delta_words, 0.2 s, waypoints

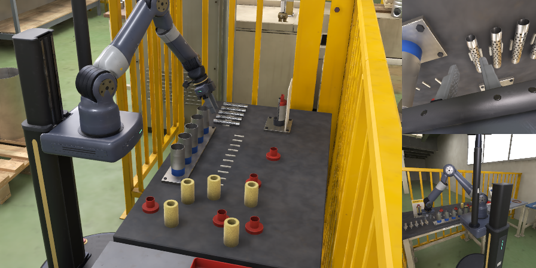R 58 831 1883, 43 90 -11, 26 0 97, 36. Base. Camera 908, 0 45 89, 100 0 0

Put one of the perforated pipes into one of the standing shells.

R right 4 down 16 away 9 tipnear 2 tipright 6 B500500500
